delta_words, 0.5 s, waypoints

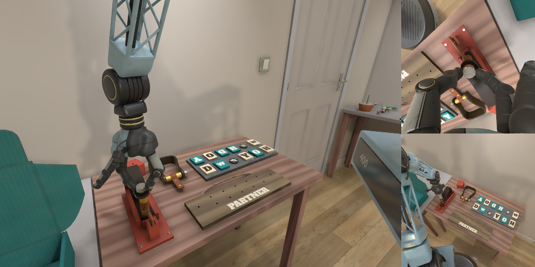R -177 342 464, -1 100 0, -99 0 14, 23, tips 0 -22 176, 30 117 164, 0 24 181, -30 125 156. Camera 497, -1 38 93, 100 2 0

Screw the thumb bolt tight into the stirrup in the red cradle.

R down 1 away 1 cw 61 close 14t500506497i500505496m500487497r500502498
